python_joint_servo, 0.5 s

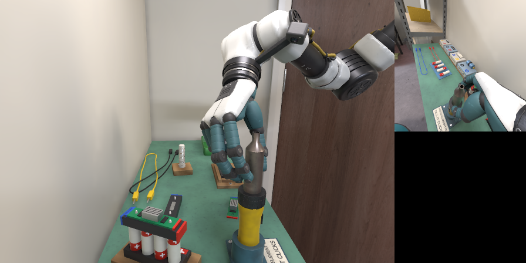R joints 9 40 102 64 -71 4, 470 -319 962, -9 40 -91, 98 21 -1, 33, tips 15 22 124, 24 71 126, 6 71 125, -10 40 66, -22 39 60. Torso joints 441. Base. Camera 707 -95 1103, -52 -81 -27, -84 54 1
arm.servo_j([0.153, 0.699, 1.784, 1.124, -1.247, 0.078])
arm.gripper.move(0.033)
arm.move_thumb(0.015, 0.022, 0.124)
arm.move_index(0.024, 0.071, 0.126)
arm.move_middle(0.006, 0.071, 0.125)
arm.move_ring(-0.010, 0.040, 0.066)
arm.move_little(-0.022, 0.039, 0.060)
torso.move(0.441)
base.move(0.000, 0.000, 0.000)

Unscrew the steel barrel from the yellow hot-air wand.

arm.servo_j([0.105, 0.309, 2.036, 0.109, -1.466, 0.760])
arm.gripper.move(0.031)
arm.move_thumb(0.015, 0.023, 0.125)
arm.move_index(0.024, 0.069, 0.125)
arm.move_middle(0.006, 0.069, 0.126)
arm.move_little(-0.022, 0.039, 0.059)
